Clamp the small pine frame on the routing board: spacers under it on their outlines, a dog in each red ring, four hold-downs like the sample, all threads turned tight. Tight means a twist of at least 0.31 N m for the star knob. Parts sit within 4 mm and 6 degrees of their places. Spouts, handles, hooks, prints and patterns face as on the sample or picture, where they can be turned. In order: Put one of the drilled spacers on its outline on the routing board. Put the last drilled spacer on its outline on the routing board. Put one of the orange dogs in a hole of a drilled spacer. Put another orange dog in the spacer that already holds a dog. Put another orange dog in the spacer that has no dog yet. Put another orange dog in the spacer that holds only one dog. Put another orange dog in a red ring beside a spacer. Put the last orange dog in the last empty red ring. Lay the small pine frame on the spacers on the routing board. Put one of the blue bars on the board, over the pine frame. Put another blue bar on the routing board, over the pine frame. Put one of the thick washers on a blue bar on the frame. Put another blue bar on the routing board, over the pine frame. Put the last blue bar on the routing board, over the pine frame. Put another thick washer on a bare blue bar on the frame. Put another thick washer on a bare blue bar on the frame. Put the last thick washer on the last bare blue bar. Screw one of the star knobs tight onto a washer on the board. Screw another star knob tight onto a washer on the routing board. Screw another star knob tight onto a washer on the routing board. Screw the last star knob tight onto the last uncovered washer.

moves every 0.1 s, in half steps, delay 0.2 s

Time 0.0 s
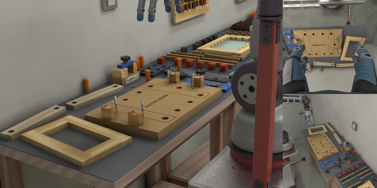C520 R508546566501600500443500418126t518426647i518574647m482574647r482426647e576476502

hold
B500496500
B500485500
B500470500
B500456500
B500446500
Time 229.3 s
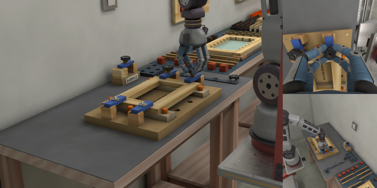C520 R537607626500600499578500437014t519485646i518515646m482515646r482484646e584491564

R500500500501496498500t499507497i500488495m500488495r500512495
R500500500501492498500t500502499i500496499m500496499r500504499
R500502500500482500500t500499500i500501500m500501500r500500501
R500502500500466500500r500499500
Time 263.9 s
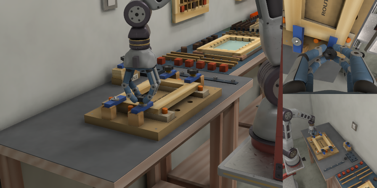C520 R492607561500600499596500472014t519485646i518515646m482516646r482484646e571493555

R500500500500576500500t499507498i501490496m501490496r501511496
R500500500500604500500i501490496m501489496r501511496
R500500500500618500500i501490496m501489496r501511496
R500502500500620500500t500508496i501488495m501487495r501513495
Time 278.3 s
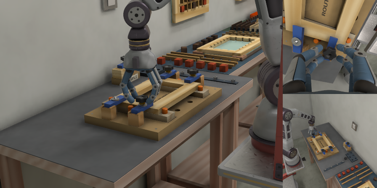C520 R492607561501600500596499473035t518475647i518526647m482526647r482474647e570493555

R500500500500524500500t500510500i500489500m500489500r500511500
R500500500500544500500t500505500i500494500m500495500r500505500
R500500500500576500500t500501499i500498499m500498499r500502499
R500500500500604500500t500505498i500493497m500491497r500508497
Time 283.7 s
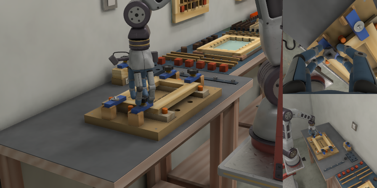C520 R492607561501600500463500593035t518475647i518526646m482526647r482474646e570493555

R500500500500378500500
R500500500500378500500
R500500500500380500500
R500500500500380500500
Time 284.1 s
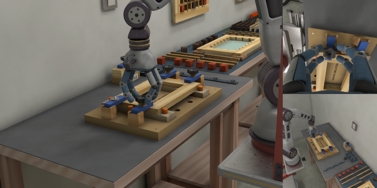C520 R492607561501600500405501531035t518475647i518526646m482526647r482474646e570493555

R500500500500378500500
R500500500500378500500
R500500500500378500500
R500500500500378500500
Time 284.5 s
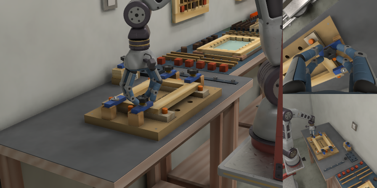C520 R492607561501600500415501447035t518475647i518526646m482526647r482474646e570493555

R500500500500380500500
R500500500500380500500
R500500500500378500500
R500500500500378500500
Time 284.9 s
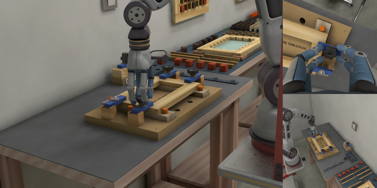C520 R492607561501600500487500401035t518475647i518526646m482526647r482474646e570493555

R500500500499378502500
R500500500499378502500
R500500500500388500500
R500500500500428500500
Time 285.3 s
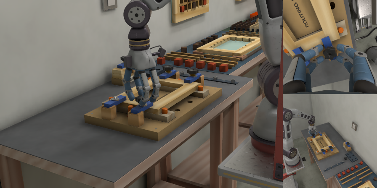C520 R492607561500600500568499427035t518475647i518526646m482526647r482474646e570493555

R500500500500472500500
hold
hold
hold
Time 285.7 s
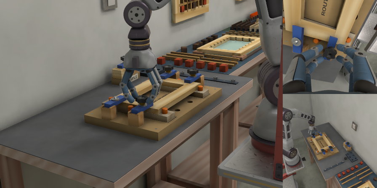C520 R492607561501600499596499472035t518475647i518526646m482526647r482474646e570493555

hold
R500502500
hold
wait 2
R500500500500504500500t500504500i500497500m500496500r500503500
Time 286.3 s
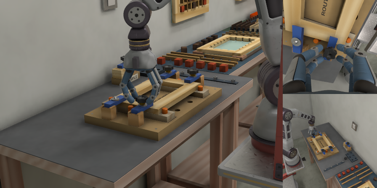C520 R492607561501600499596499472035t518475647i518526646m482526647r482474646e570493555

R500500500500510500500t500508500i500493500m500492500r500506500
R500500500500524500500t500510500i500490500m500490500r500509500
R500500500500544500500t500506500i500490500m500494500r500510500
R500500500500576500500t500501500i500495500r500504500
R500500500500602500500t500503498i500498499m500495498
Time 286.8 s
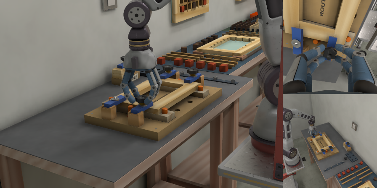C520 R492607561501600499593499464022t518482647i518520647m482520647r482480646e570493555

R500500500500616500500t500508497i500492497m500489496r500507497
R500500500500620500500t500512495i500486494m500483493r500513494
R500500500500620500500t500512495i500483493m500482493r500515493
R500500500500620500500r500514494
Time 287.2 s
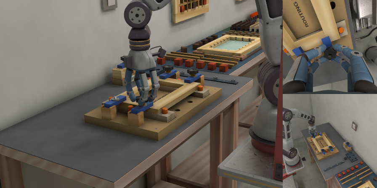C520 R492608561500600500551500414017t518484646i518517647m482518647r482483646e570493555

R500498500498620499500
R500498500498620499500i500485494m500484494
R499498502501622498500
R499498502501622498500
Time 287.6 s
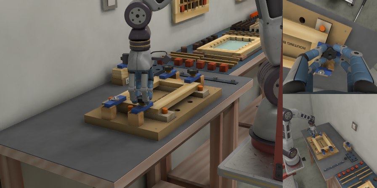C520 R492608561500600500467500405014t519486646i518516646m482516646r482484645e570493555

R500498500500620500500
R499498502500620500500
R499498502500620500500
R499498502500620500500
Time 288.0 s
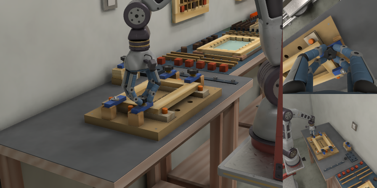C520 R492608560501600500407501464014t519486646i518516646m482516646r482484645e570493555

R499498502500620500500
R499498502500620500500
R501498503500620500500
R502498501500622500500
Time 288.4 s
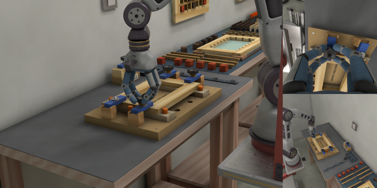C520 R492608560501600500412501548014t519485646i518516646m482516646r482484646e570493555

R502498501500622500500
R502498501500620500500
R502498501500620500500
R502498501500620500500
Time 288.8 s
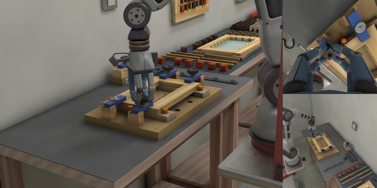C520 R492608560501600500481500598014t519485646i518516646m482515646r482484646e570493555

R502498501500620500500
R500498500500620500500
R500498500500620500500
R500498500498612499500
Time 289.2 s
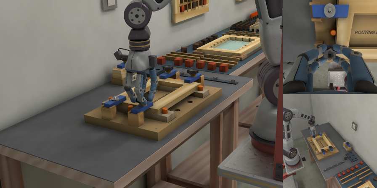C520 R492608561500600500562500578014t519485646i518515646m482515646r482484646e570493555

R500498500498572499500
R500498500501530498500
Rt499509497i501487494m501488495r501512495
R500498500500500500500t499507498i501490496m501490497r501510497
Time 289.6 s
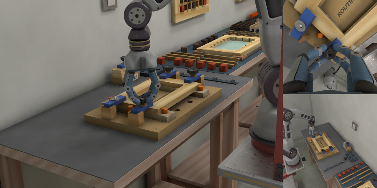C520 R492608561500600499599500516014t519485646i518516646m482515646r482484646e570493555

Rt500505498i501492497m501493497r501508497
R500498500500496500500t500502499i500497499m500497499r500503499
R500500500500492500500t500500499i500500501m500499500r500500499
R500500500500482500500i500501500m500500499r500500499
